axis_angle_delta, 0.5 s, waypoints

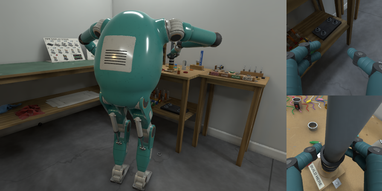R 638 -146 921, 75 41 -52, 58 -79 20, 37, tips 0 -31 146, 12 21 146, -12 24 147. L 421 161 707, 35 -76 -55, -93 -30 -19, 50, tips 0 34 145, 12 -33 146, -12 -33 147. Base. Camera -993 -399 1074, 90 29 -32, 32 -95 3

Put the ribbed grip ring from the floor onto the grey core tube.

right position: 0.0 0.0 -0.6; rotation: -0.86 -0.30 -0.42 0.1; gripper: 3.7; thumb: 0.0 -0.1 0.0; index: 0.0 0.0 0.0; middle: 0.0 -0.1 0.0
left position: 0.0 0.0 0.0; gripper: 5.0; thumb: 0.0 0.1 0.0; index: 0.0 0.0 0.0; middle: 0.0 0.0 0.0
